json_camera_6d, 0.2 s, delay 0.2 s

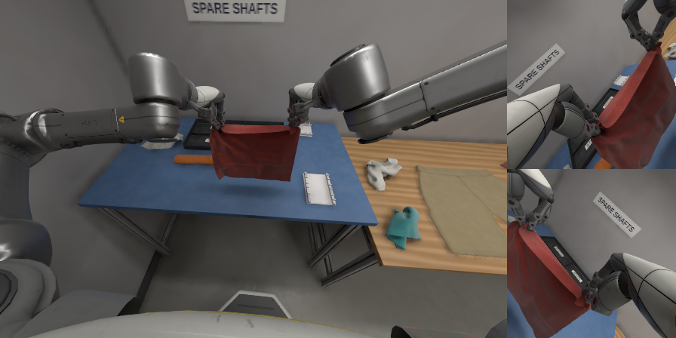R 121 -137 497, 2 46 89, -27 -85 45, 0, tips 18 47 131, 26 52 135, 5 49 135, -12 51 131. L -109 -141 524, 2 46 89, -42 81 -41, 0, tips 17 -42 135, 25 -54 136, 8 -54 135, -11 -52 132. Base. Head 5 48. Camera 629, 0 -67 -75
{"right": {"position": [0.121, -0.137, 0.497], "rotation": [-0.964, 0.246, -0.104, -0.266, -0.851, 0.453], "gripper": 0.000, "thumb": [0.018, 0.047, 0.131], "index": [0.026, 0.052, 0.135], "middle": [0.005, 0.049, 0.135], "ring": [-0.012, 0.051, 0.131]}, "left": {"position": [-0.109, -0.141, 0.524], "rotation": [0.906, 0.365, -0.212, -0.422, 0.808, -0.412], "gripper": 0.000, "thumb": [0.017, -0.042, 0.135], "index": [0.025, -0.054, 0.136], "middle": [0.008, -0.054, 0.135], "ring": [-0.011, -0.052, 0.132]}, "base": [0.000, 0.000, 0.000], "head": [0.087, 0.838]}

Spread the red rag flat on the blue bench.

{"right": {"position": [0.119, -0.117, 0.485], "rotation": [-0.964, 0.241, -0.113, -0.265, -0.835, 0.482], "gripper": 0.000, "thumb": [0.021, 0.075, 0.115], "index": [0.018, 0.030, 0.123], "middle": [0.005, 0.039, 0.128], "ring": [-0.012, 0.051, 0.131]}, "left": {"position": [-0.099, -0.125, 0.507], "rotation": [0.891, 0.396, -0.224, -0.455, 0.787, -0.417], "gripper": 0.000, "thumb": [0.023, -0.086, 0.111], "index": [0.019, -0.031, 0.124], "middle": [0.006, -0.044, 0.129], "ring": [-0.011, -0.052, 0.132]}, "base": [0.000, 0.000, 0.000], "head": [0.087, 0.838]}
